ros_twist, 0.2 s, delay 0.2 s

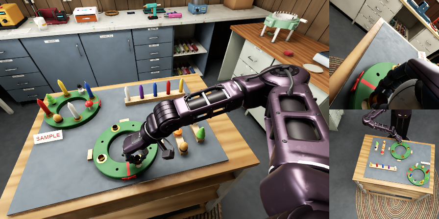R 371 -24 941, 0 0 -100, 25 97 0, 13, tips 13 26 104, 20 51 105, 4 54 105, -9 35 47, -18 35 43. Base. Head -20 46. Camera 127 -29 1401, 65 -23 -72, -33 -94 0

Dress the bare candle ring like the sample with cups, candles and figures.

twist: {linear: {x: -0.009, y: 0.001, z: -0.030}, angular: {x: 0.16, y: -0.07, z: 0.00}}
gripper: {position: 0.000}
thumb: {thumb_x: 0.000, thumb_y: 0.000, thumb_z: 0.000}
index: {index_x: 0.000, index_y: 0.000, index_z: 0.000}
middle: {middle_x: 0.000, middle_y: 0.000, middle_z: 0.000}
ring: {ring_x: 0.000, ring_y: 0.000, ring_z: 0.000}
little: {little_x: 0.000, little_y: 0.000, little_z: 0.000}
cmd_vel: {linear: {x: 0.000, y: 0.000}, angular: {z: 0.00}}
head: {pan: 0.00, tilt: 0.00}
